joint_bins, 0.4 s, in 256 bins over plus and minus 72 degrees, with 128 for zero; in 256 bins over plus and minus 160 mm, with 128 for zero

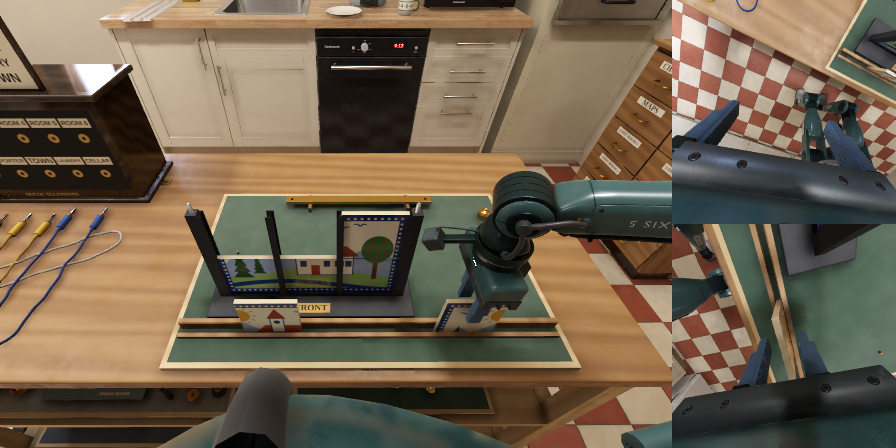R joints 88 70 -107 127 -102 76 -20, 338 -278 884, 0 0 -100, 98 -19 0, 35. L joints 10 119 5 120 123 -89 28, 316 373 1135, 0 0 -100, 0 -100 0, 110. Torso joints 409. Base. Head -11 45. Camera 109 -16 1339, 69 -13 -71, -19 -98 0

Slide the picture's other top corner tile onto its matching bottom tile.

128 128 128 128 128 128 128 1 128 128 128 128 128 128 128 255 128 128 128 128 128 128
